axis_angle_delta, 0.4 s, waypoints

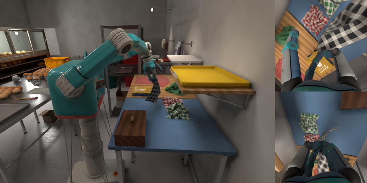R 494 12 276, 29 -6 -96, -54 81 -21, 0, tips 0 -5 122, 4 0 124, 0 5 121, -8 0 122. L 531 212 271, 29 -5 -96, -17 -98 0, 0, tips 0 7 120, 76 0 122, 0 -3 117, -75 0 122. Base. Camera 327 -928 567, 6 92 -38, 100 -7 -2

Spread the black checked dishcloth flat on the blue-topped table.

right position: 0.3 0.0 0.0; rotation: 0.06 -0.97 -0.22 0.6; thumb: 0.0 2.8 -2.4; index: -3.9 0.0 -4.5; middle: 0.0 -3.5 -3.6; ring: 3.8 0.0 -3.7
left position: 0.3 0.0 0.0; rotation: 0.26 -0.94 -0.21 0.7; thumb: 0.0 -2.2 -1.8; index: 0.0 0.0 -0.1; middle: 0.0 2.7 -2.7; ring: 0.0 0.0 0.0
base: 0.0 0.0 0.0
